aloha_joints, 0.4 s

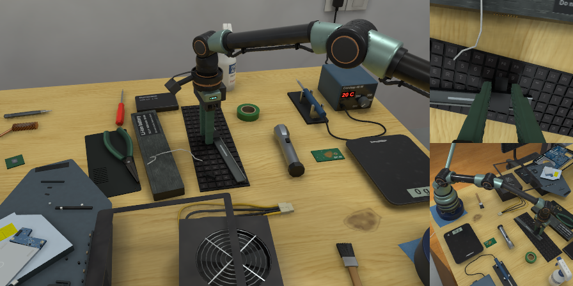R joints 4 74 36 69 122, 586 -43 27, 0 0 -100, 81 -59 0, 27. Camera 157 569 582, 44 -66 -61, -83 -56 2
[0.074, 1.297, 0.628, 1.212, 2.122, 0.34]

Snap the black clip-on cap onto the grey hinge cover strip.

[0.076, 1.318, 0.618, 1.201, 2.121, 0.00]
